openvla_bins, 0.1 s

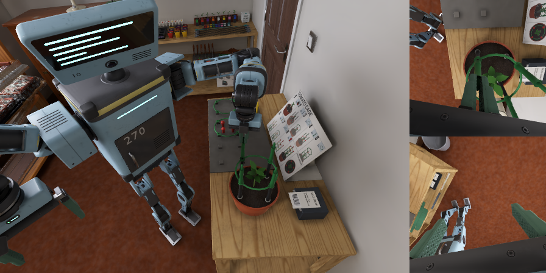R -311 196 425, 11 70 70, -70 56 -45, 110. L 153 12 831, 9 69 72, 96 12 -23, 6. Base. Camera 973, -9 -69 -72

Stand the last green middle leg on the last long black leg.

128 128 128 128 128 128 255 128 129 129 128 128 128 1 128 128 128
